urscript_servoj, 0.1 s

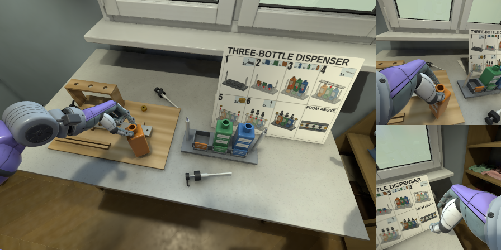R joints 27 21 52 122 44 -94 30, 408 -449 243, 45 45 -78, 71 -70 0, 31, tips 15 15 124, 15 78 125, 6 43 74, -10 40 66. L joints 23 63 -18 123 60 -42 48, 430 184 153, -1 -58 -81, -100 2 0, 9, tips 15 -29 124, 15 -61 126, 6 -44 66, -10 -41 58. Torso joints 456. Base. Head 3 54. Camera 148 4 572, 58 3 -81, 5 -100 0
servoj([0.4642, 0.3662, 0.9121, 2.1334, 0.7750, -1.6463, 0.5256]) # right
rq_move(174) # right
set_thumb([0.015, 0.015, 0.124]) # right
set_index([0.015, 0.078, 0.125]) # right
set_middle([0.006, 0.043, 0.074]) # right
set_ring([-0.010, 0.040, 0.066]) # right
servoj([0.3995, 1.0988, -0.3074, 2.1532, 1.0464, -0.7323, 0.8330]) # left
rq_move(232) # left
set_thumb([0.015, -0.029, 0.124]) # left
set_index([0.015, -0.061, 0.126]) # left
set_middle([0.006, -0.044, 0.066]) # left
set_ring([-0.010, -0.041, 0.058]) # left
set_torso([0.456])
set_base([0.000, 0.000, 0.0000])
set_head([0.0507, 0.9479])

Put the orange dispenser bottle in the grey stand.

rq_move(175) # right
servoj([0.3947, 1.0477, -0.2766, 2.2474, 0.8864, -0.8364, 1.0161]) # left
rq_move(255) # left
set_thumb([0.016, -0.041, 0.121]) # left
set_index([0.017, -0.051, 0.122]) # left
set_middle([0.006, -0.044, 0.064]) # left
set_ring([-0.010, -0.042, 0.057]) # left
set_base([0.000, 0.000, -0.0001])
set_head([0.0491, 0.9461])
